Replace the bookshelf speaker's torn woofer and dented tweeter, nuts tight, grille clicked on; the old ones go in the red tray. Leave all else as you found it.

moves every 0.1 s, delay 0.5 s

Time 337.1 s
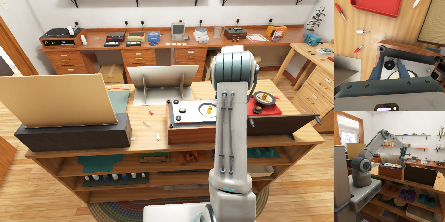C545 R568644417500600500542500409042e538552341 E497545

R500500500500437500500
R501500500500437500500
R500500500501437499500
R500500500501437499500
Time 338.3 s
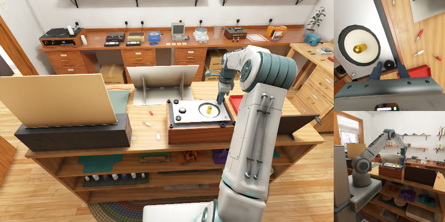C545 R568644417499600500510500600042e557552336 E497545

R500500500500450500500
R500500501500473500500
hold
R500500500
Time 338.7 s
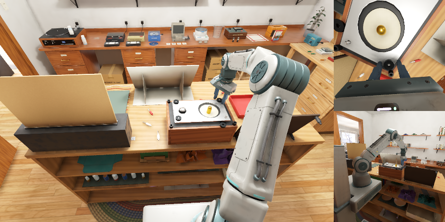C545 R568644417500600500430500572042e564553334 E497545

hold
hold
hold
R500500500500500500460
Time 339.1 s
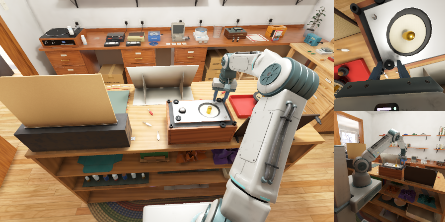C545 R568644416499600500401499513042e569555333 E497545

R500500500500500500460
R500500500500500500460
R500500500500500500490
R500500500500513500490
R500500500500537500490
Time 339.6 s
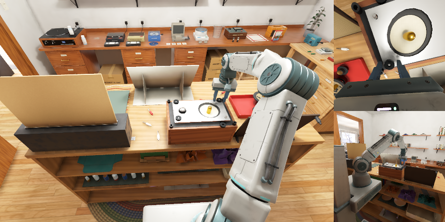C545 R568644417499600500401499513042e569556333 E497545

R500500500500556501500
R499500500500563501500
R499500500500563501500
R499500500500564501500
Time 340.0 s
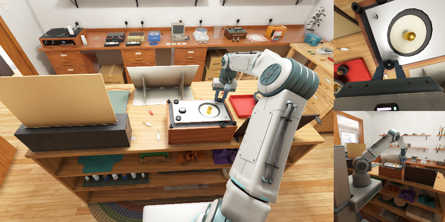C545 R568644417499600500401499513028e569556333 E497545

R499500500500564501500
R499500500500564501500
R499500500500564501500
R499500500500564501500
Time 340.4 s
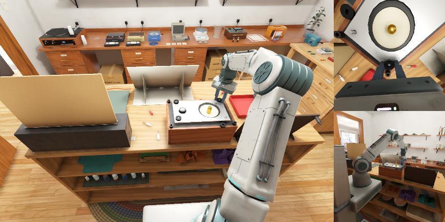C545 R568644417500600500428500570028e564554334 E497545

R499500500499564501500
R499500500499563501500
R500500500500563501500
R500500500500564501500
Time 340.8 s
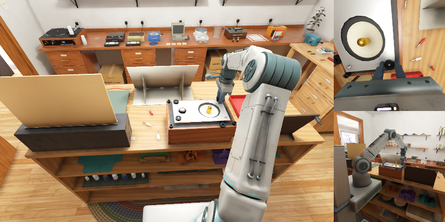C545 R568644416500600500508500600028e557552336 E497545

R500500500500564501500
R500500500500564501500
R500500500500564502500
R500500500500564502500
